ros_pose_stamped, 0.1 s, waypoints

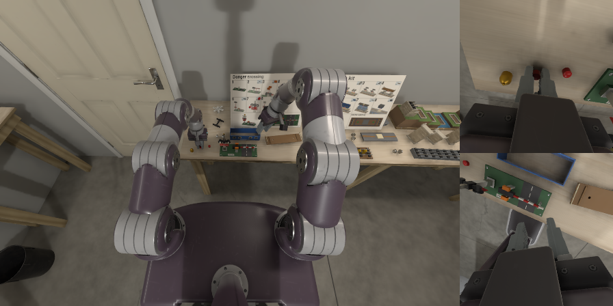R 529 -155 180, 0 24 -97, 49 -85 -21, 33. L 535 164 21, -10 0 -99, -2 -100 0, 13. Base. Head 0 60. Camera 11 -1 863, 49 0 -87, 0 -100 0
right_pose: {position: {x: 0.5290, y: -0.1550, z: 0.1796}, orientation: {x: -0.961, y: -0.249, z: -0.031, w: 0.117}}
right_gripper: {position: 0.0329}
left_pose: {position: {x: 0.5348, y: 0.1641, z: 0.0213}, orientation: {x: -0.999, y: 0.012, z: 0.052, w: 0.001}}
left_gripper: {position: 0.0130}
base: {forward: 0.0000, left: 0.0000, turn_left: 0.000}
head: {pan: 0.001, tilt: 1.051}

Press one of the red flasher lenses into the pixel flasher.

right_pose: {position: {x: 0.5382, y: -0.1289, z: 0.1727}, orientation: {x: -0.972, y: -0.211, z: -0.022, w: 0.101}}
left_pose: {position: {x: 0.5312, y: 0.1592, z: 0.0374}, orientation: {x: -1.000, y: 0.013, z: 0.022, w: -0.015}}
left_gripper: {position: 0.0000}
base: {forward: -0.0007, left: 0.0003, turn_left: 0.000}
head: {pan: 0.003, tilt: 1.048}
